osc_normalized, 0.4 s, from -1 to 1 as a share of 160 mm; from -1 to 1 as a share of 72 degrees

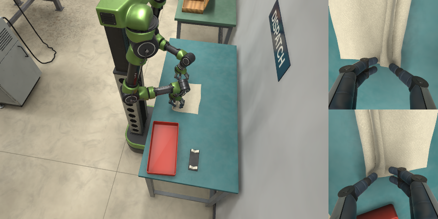R 258 -118 893, 20 0 -98, 98 0 20, 24, tips 0 -21 145, 12 20 146, -12 20 147. L 257 123 893, 20 0 -98, -98 0 -20, 24, tips 0 21 145, 12 -20 146, -12 -20 147. Base. Camera 321 -957 2192, -10 52 -85, 98 20 0

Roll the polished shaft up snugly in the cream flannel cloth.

[0.186, -0.233, 0.156, 0.000, -0.077, 0.001, 0.61, 0.000, 0.000, 0.000, 0.000, 0.000, 0.000, 0.000, 0.000, 0.000, -0.042, -0.231, 0.092, 0.003, -0.138, 0.001, 0.61, 0.000, 0.000, 0.000, 0.000, 0.000, 0.000, 0.000, 0.000, 0.000, 0.000, 0.000, 0.000]
